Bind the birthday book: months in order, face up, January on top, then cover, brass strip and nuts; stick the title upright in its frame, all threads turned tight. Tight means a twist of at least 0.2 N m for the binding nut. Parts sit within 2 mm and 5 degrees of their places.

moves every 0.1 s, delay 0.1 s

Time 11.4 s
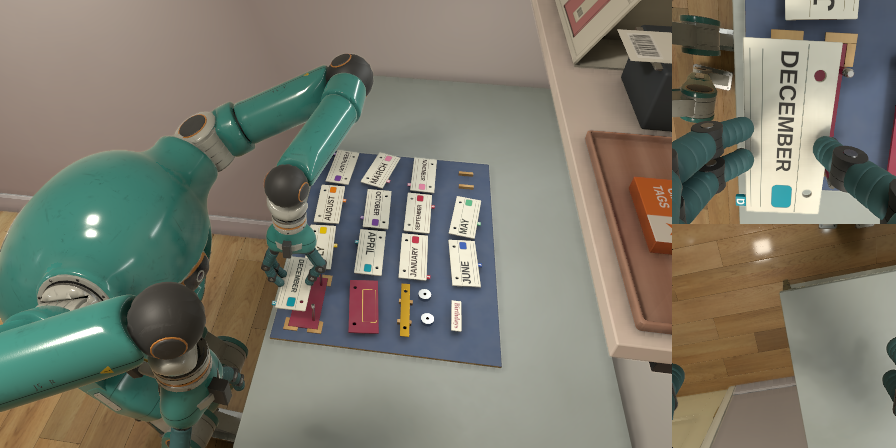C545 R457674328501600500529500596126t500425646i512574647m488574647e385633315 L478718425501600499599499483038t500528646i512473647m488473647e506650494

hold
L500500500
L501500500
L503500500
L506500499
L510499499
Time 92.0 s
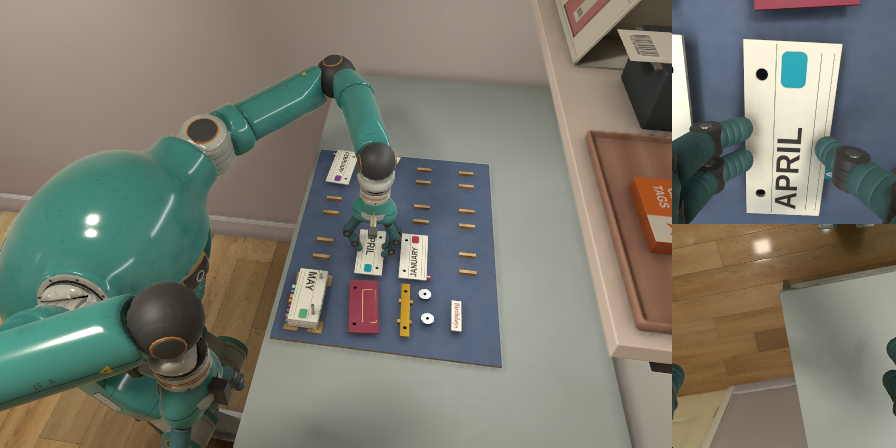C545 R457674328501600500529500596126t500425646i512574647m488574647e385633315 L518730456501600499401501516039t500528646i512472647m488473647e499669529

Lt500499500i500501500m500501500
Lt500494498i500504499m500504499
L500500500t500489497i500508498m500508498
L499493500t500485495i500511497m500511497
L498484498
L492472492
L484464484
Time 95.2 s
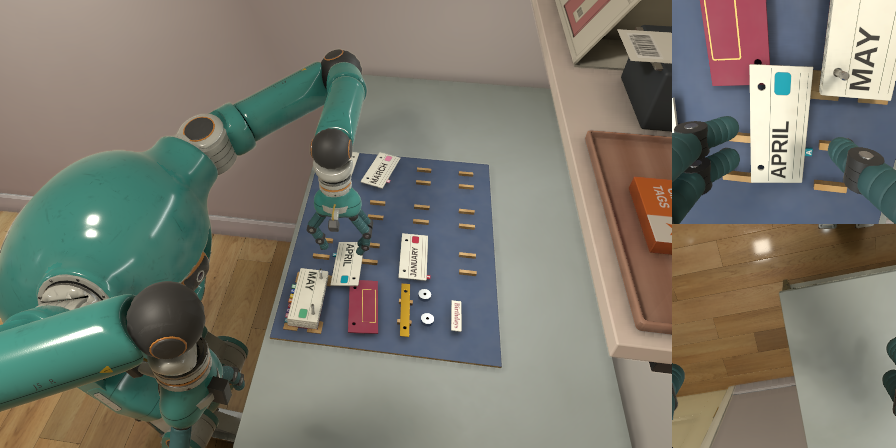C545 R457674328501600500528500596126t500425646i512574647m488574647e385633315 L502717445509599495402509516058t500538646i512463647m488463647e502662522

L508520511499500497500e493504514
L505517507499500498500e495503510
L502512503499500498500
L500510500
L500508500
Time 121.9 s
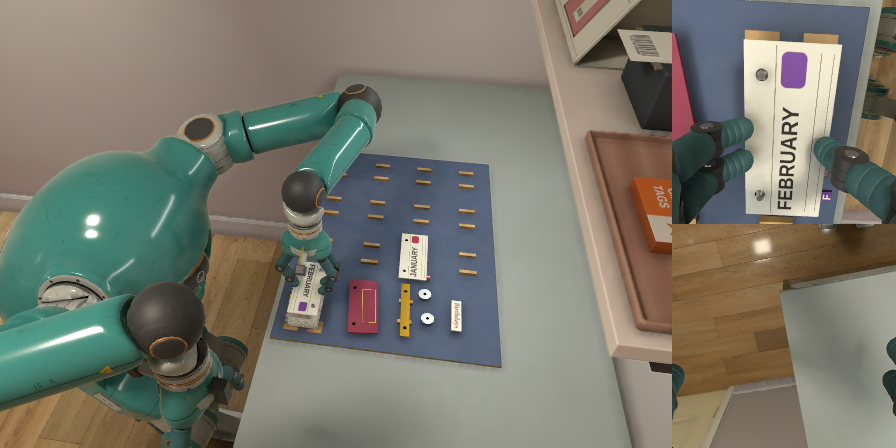C545 R457674328501600500528500596126t500425646i512574647m488574647e385633315 L484722424500600499401500517039t500528645i512472647m488472646e511667495

L500506500t500495499
L500503500
L500501500
hold
hold
L500499500
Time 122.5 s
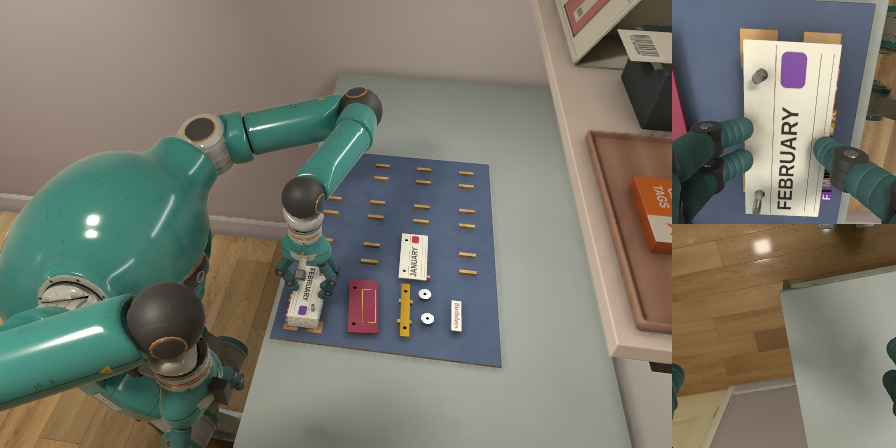C545 R457674328501600500528500596126t500425646i512574647m488574647e385633315 L484724424500600499401500517039t500528645i512472647m488472646e512669495

L501497500t500499500i500501500m500501500
L503492501t500505500i500495500m500495500
L508486504t500510500i500491500m500491500
L522484512t500510500
L537485520e493495528
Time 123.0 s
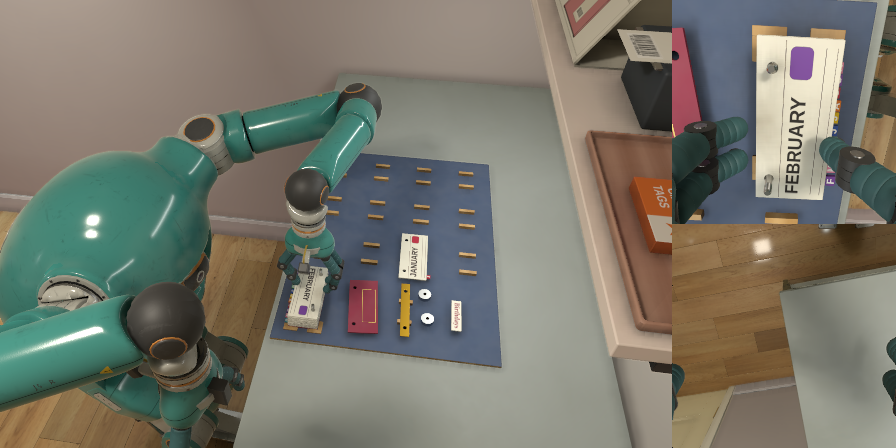C545 R457674328501600500529500596126t500425646i512574647m488574647e385633315 L487720426500600499401500517050t500534646i512467647m488467646e511667496

L548490525e492499532
L552496527t500501500e491501533
L554500529
L554501529
L554503528
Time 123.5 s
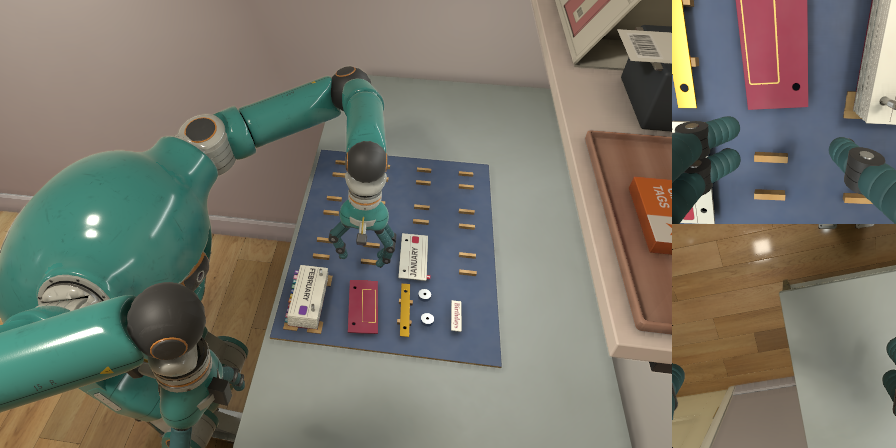C545 R457674328501600500529500596126t500425646i512574647m488574647e385633315 L511717438500600499401500517058t500538646i512464647m488464646e507667512

L552507527
L548516525501499500500
L540523521
L525523512500500499500
L510518505
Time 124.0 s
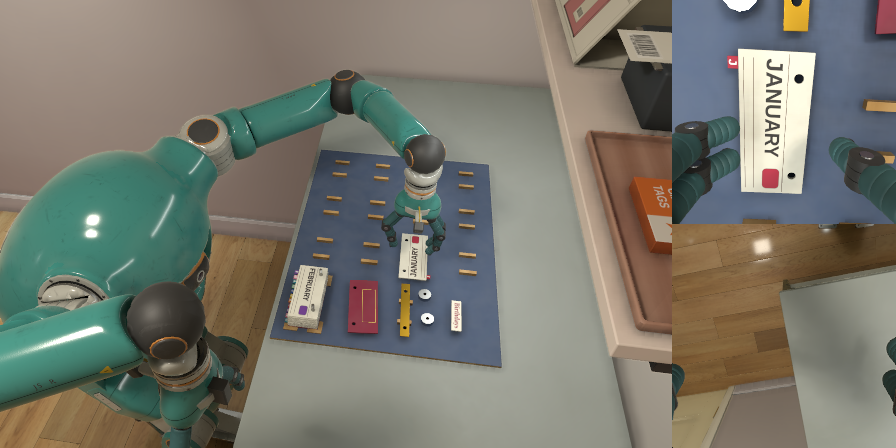C545 R457674328501600500528500596126t500425646i512574647m488574647e385633315 L538723451500600500401500516058t500538646i512464647m488464646e506672518

L502511501
L500503500
hold
hold
L500504499t500492500i500505500m500508500
L500508499t500489500m500510500
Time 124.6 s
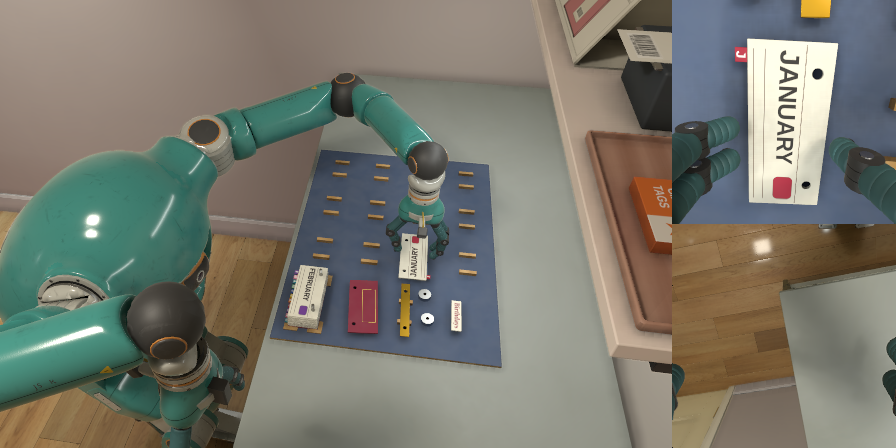C545 R457674328501600500528500596126t500425646i512574647m488574647e385633315 L541728452501600499401501516057t500538646i512464647m488464646e506674519

L499508499t500495500i500505500m500505500
L500504500t500495500i500505500m500505500
L500501500i500505500
Lt500499500i500501500m500501500
Lt500495499i500503500m500503500
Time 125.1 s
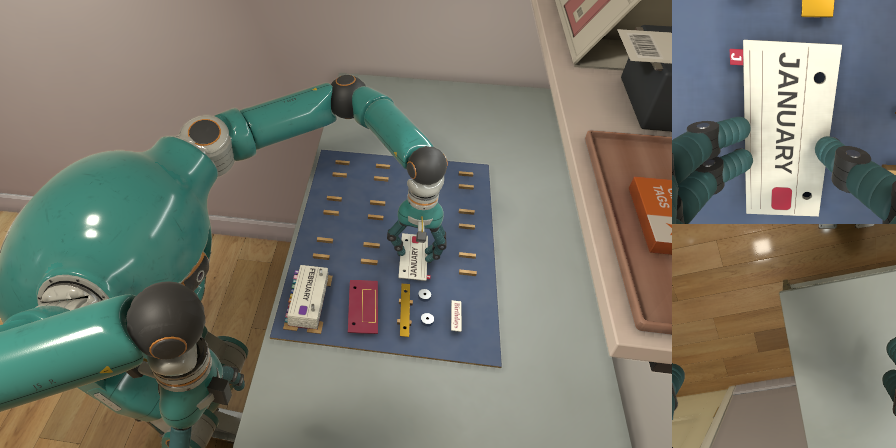C545 R457674328501600500529500596126t500425646i512574647m488574647e385633315 L541731452501600499401501516040t500529646i512471647m488472647e506676519

Lt500492498i500505499m500506499
Lt500491498i500506499m500507499
Lt500493498i500504499m500506499
Lm500505499
L500499500t500494499i500503499
L500492500t500495499i500502499m500504499
L498484499500498500500e500490499
L493477496500491500500t500496499e498486499
L486475493500483500500
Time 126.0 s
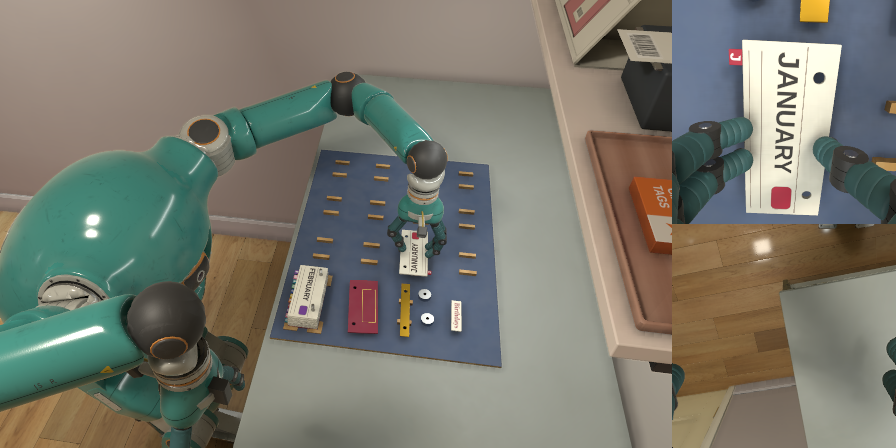C545 R457674328501600500528500596126t500425646i512574647m488574647e385633315 L540726452501600499401501513039t500528646i512472646m488472647e506674519

L480478490500470500500
L476483488500458501500
L474488486500451501500
L472492485500449500500
L471495485500448500500e500490495
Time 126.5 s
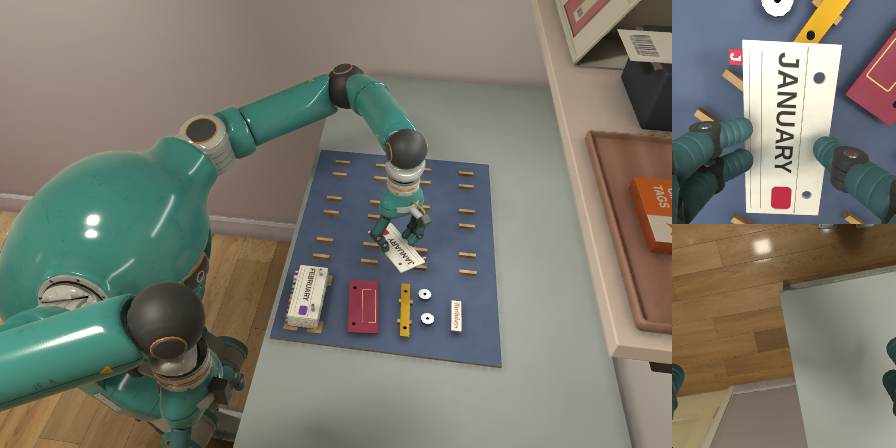C545 R457674328501600500528500596126t500425646i512574647m488574647e385633315 L530717447501600499411500455039t500528646i512472646m488472647e505668517

L471498485500447501500e500489494
L472499485500447501500
L471500485500447500500
L471500485500448500500
L471500485500448501500
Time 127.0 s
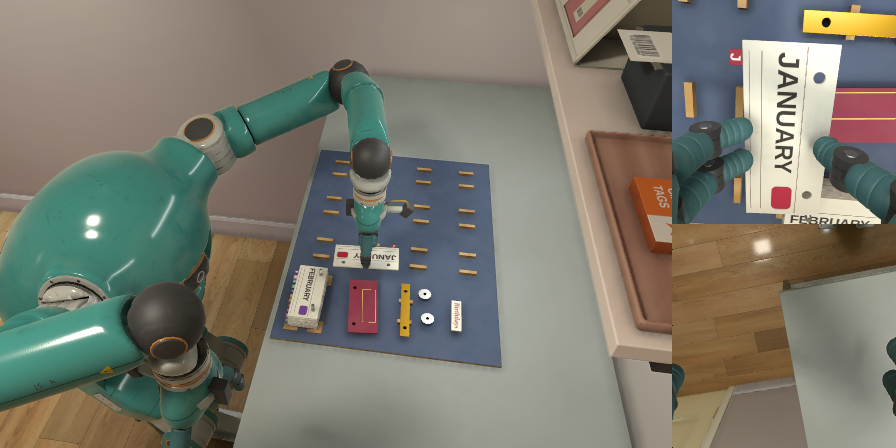C545 R457674328501600500528500596126t500425646i512574647m488574647e385633315 L512715438501600500498500400039t500528646i512472646m488472647e506663513

L471500485500447500500e501487488
L471500485500447500500
L471500485499448500500
L471501485499449500500
L472501486500456501500
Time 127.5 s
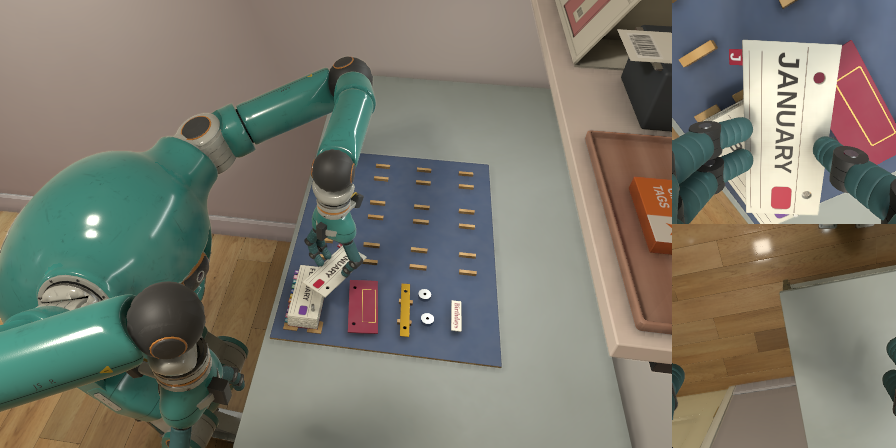C545 R457674328501600500529500596126t500425646i512574647m488574647e385633315 L496715430501600499581499442039t500528646i512472646m488472647e507658506

L472502486500465501500e500488480
L477505488500479500500
L483507491500490500500
L492505496
L498501499
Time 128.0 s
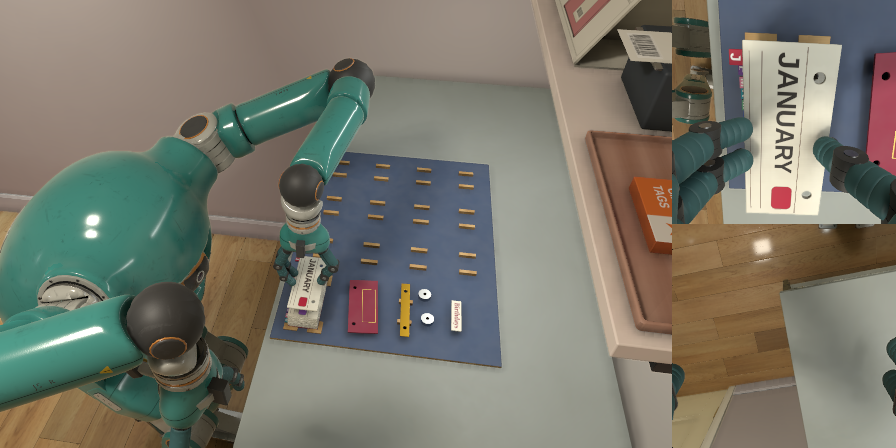C545 R457674328501600500529500596126t500425646i512574647m488574647e385633315 L484717425500600500598500483039t500528646i512472646m488472647e507653496

hold
hold
L501501500499500501500
L501503501
L501504501499500500500
L500504500
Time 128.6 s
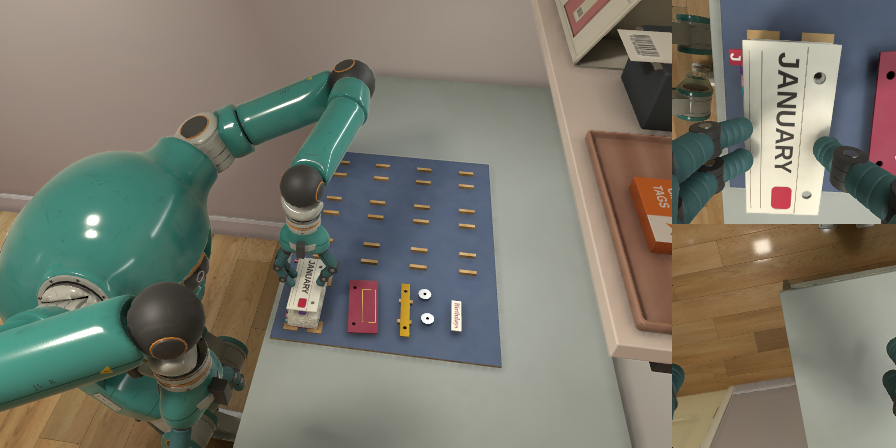C545 R457674328501600500528500596126t500425646i512574647m488574647e385633315 L483718425499600499599501483039t500528646i512472646m488472647e507654496

L500505500
L500506500
hold
hold
hold
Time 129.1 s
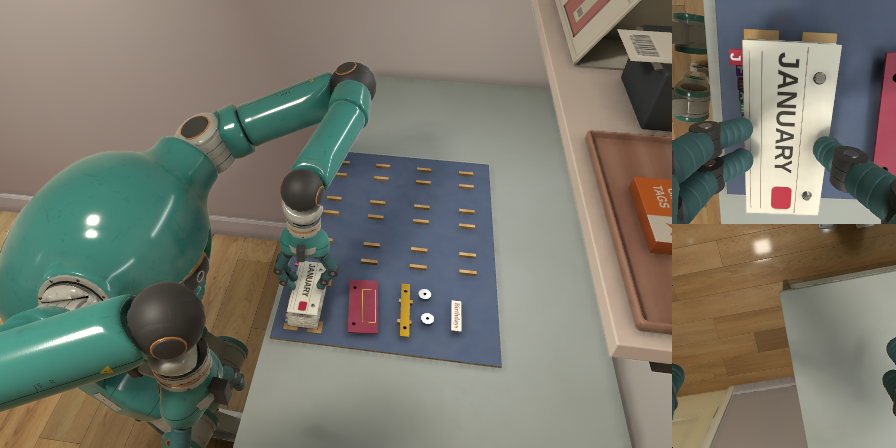C545 R457674328501600500528500596126t500425646i512574647m488574647e385633315 L483721425499600498599501483039t500528646i512472646m488472647e508655496

L500503500
L500506500
L500507501
L500506501
hold
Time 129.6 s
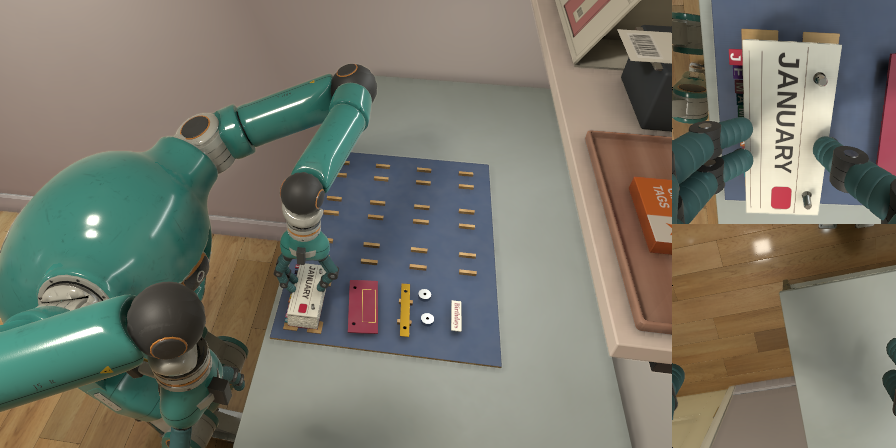C545 R457674328501600500528500596126t500425646i512574647m488574647e385633315 L483723425499600498599500483039t500528646i512472646m488472647e508656496

hold
hold
Lt500497499i500501500m500503499
L500498499t500502500i500497500m500498500
L502493499t500508500i500493500m500493500
L507488499t500510500i500491500m500491500
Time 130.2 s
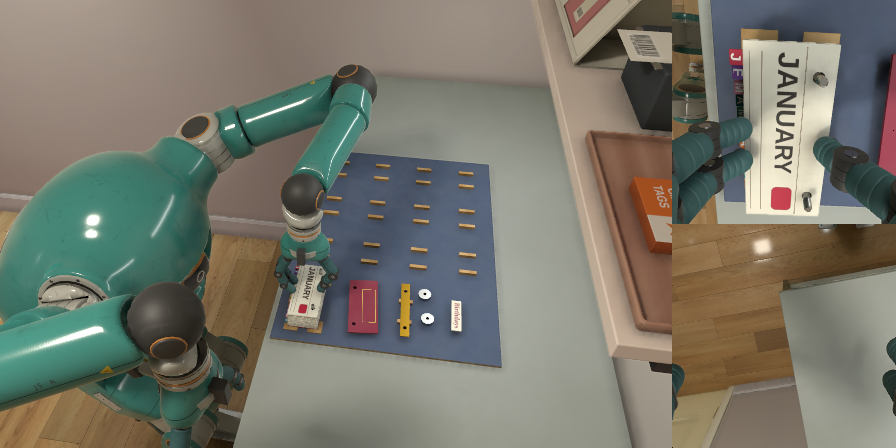C545 R457674328501600500528500596126t500425646i512574647m488574647e385633315 L483723425499600498599500483040t500528645i512471646m488472647e508657496

L520485497500499500500
L534486495500498500500
L545492493501496500500t500502500
L549502492501495500500e503506496
L542516493500495499500e504510496
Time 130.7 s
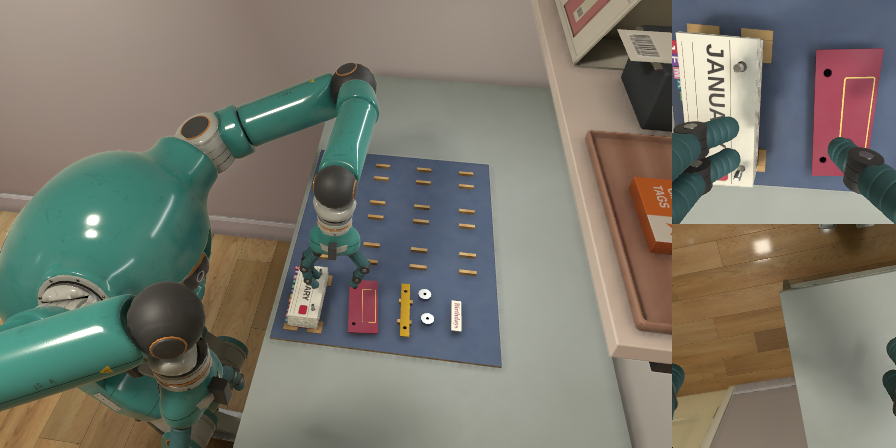C545 R457674328501600500528500596126t500425646i512574647m488574647e385633315 L500717422499600499599501487057t500538645i512463646m488463646e508656497

L530526495500495499500e505514495
L515525498e504512496
L506517499500498499500
L501509500
hold
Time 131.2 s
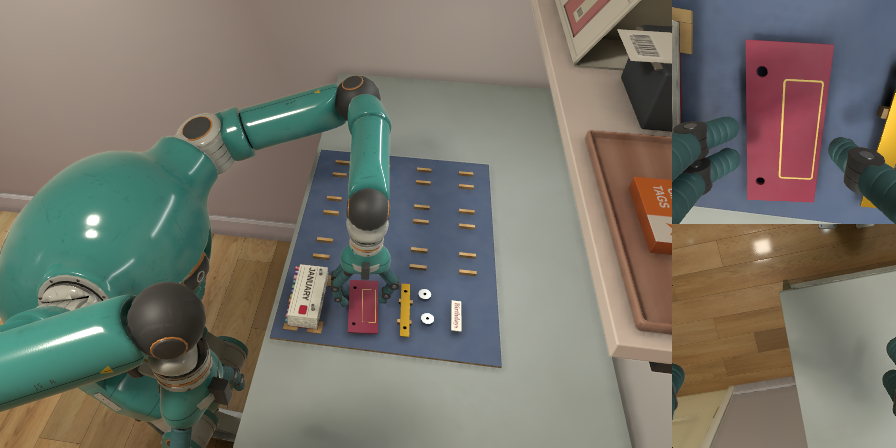C545 R457674328501600500528500596126t500425646i512574647m488574647e385633315 L511728420500600500600500494058t500538645i512463646m488463646e510662495

hold
hold
L500504499t500492500i500508500m500508500
L499508499t500498500i500501500m500502500
L499508500t500494499i500504500m500504500
Lt500495500i500505500m500505500
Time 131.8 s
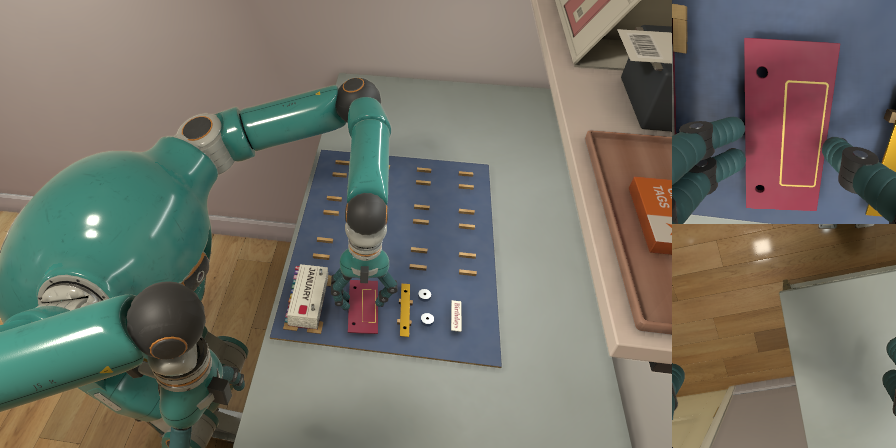C545 R457674328501600500528500596126t500425646i512574647m488574647e385633315 L511730420500600499600500494050t500534646i512466646m488467647e510663494

L500502500i500505500
Lt500496500i500505500m500505500
Lt500499500i500501500m500501500
Lt500495499i500503499m500504499
Lt500492498i500505499m500506499
Lt500491498i500506499m500507499
hold
L500499500
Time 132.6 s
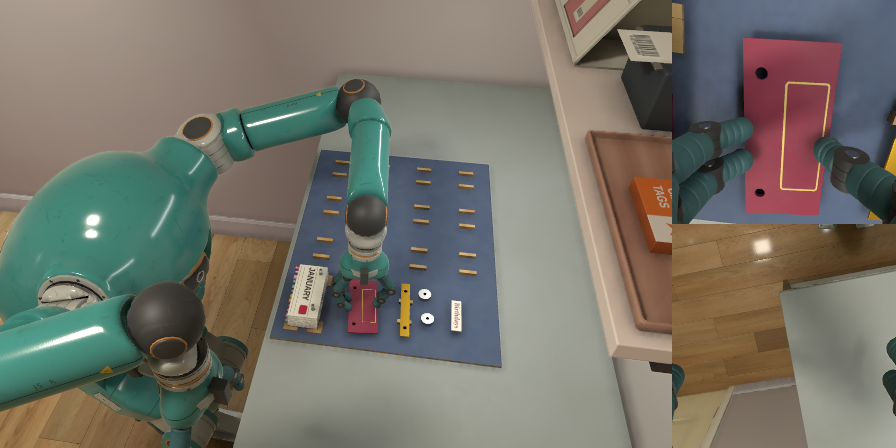C545 R457674328501600500528500596126t500425646i512574647m488574647e385633315 L511731420500600499600500494039t500528645i512472646m488472646e510663494

L500493500
L500484500t500493498
L499473500i500505499
L499467500500501500500m500505499
L495474501500504500500t500494499i500504499
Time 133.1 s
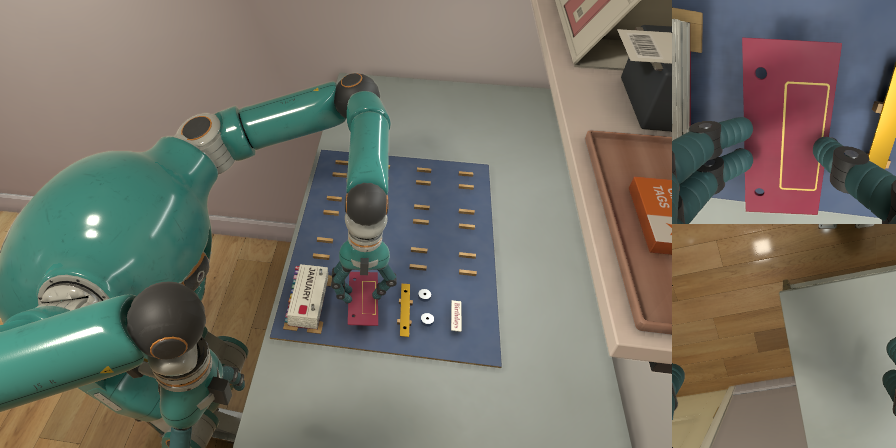C545 R457674328501600500528500596126t500425646i512574647m488574647e385633315 L511724420500600499600500494039t500528645i512472646m488472647e510661495

L491486502500509500500
L490494502500519500500
L490496502500530500500
L489498501501540500500t500495499e500500500
L488498501501547500500m500504499
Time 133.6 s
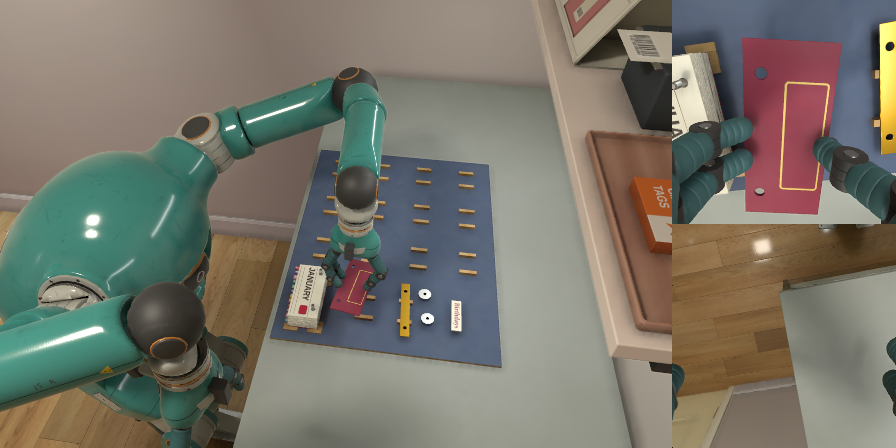C545 R457674328501600500528500596126t500425646i512574647m488574647e385633315 L507716421500600499594499466039t500528645i512472646m488472647e509658496

L488499502500551501500t500496499i500503500
L488499502500551501500
L489500502500550500500e501503501
L488500501500552500500m500503499
L489500502500551500500t500497499i500502499
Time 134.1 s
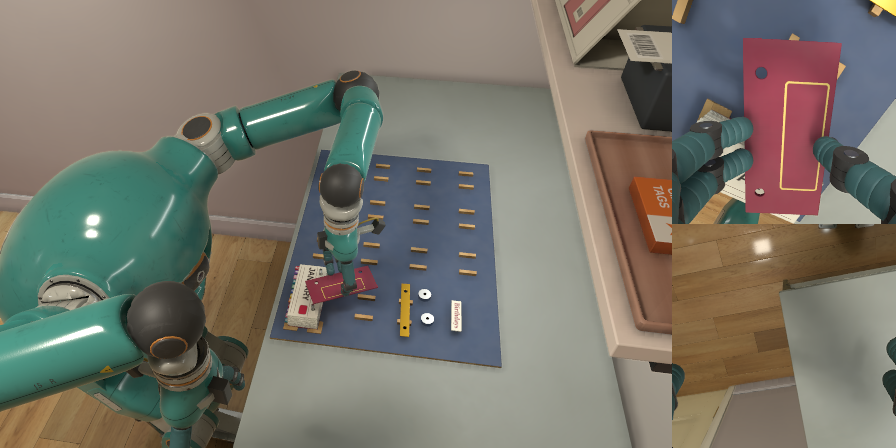C545 R457673328501600500528500596126t500425646i512574647m488574647e385633315 L499715422500600499520499402039t500528645i512472647m488472647e509660496

L489500502500551500500
L489500502500551500500
L488500502500551500500t500496499e501504498
L488501502500551500500t500495499i500503500m500504500
L488500501500551500500i500503499m500504499
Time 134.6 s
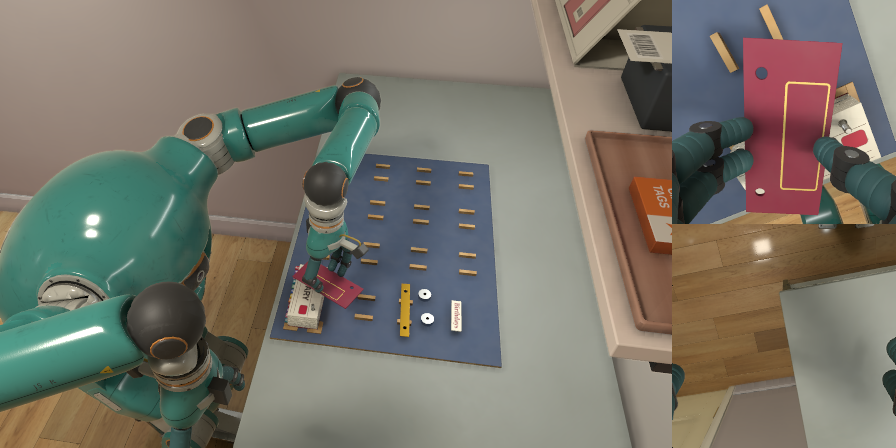C545 R457674328501600500529500596126t500425646i512574647m488574647e385633315 L493715423500600499431500428039t500528645i512472646m488472646e510664496

L489501501500550500500
L489501502500548500500e501505498
L489502502500540501500
L489503502500531500500
L491504501500518500500
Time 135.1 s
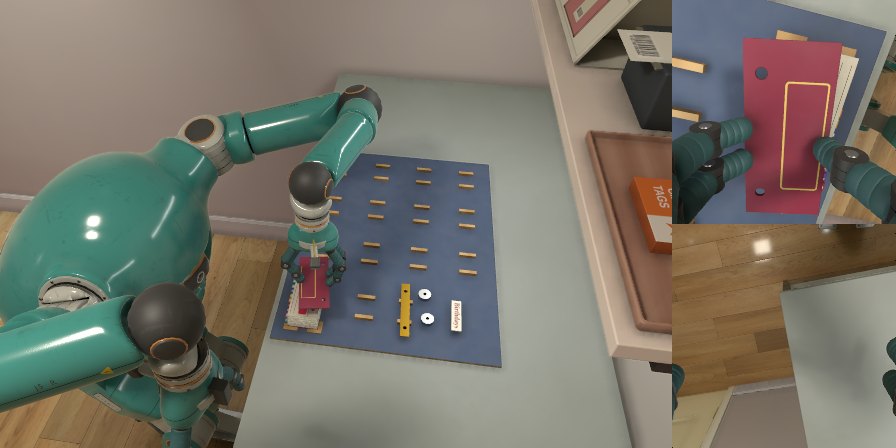C545 R457674328501600500528500596126t500425646i512574647m488574647e385634315 L487716424500600499400500504039t500528645i512472646m488472646e511667494

L493505501500508500500
L496504501
hold
hold
hold
L500501500501500500500
